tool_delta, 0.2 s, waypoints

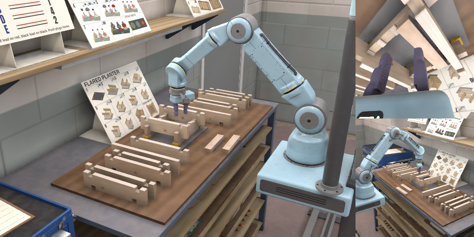R -1 653 1618, -1 100 1, -82 -1 -57, 38. Base. Camera 795, 0 39 92, 100 0 0

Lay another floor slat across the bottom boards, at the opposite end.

R515485508501500518500 B500500500
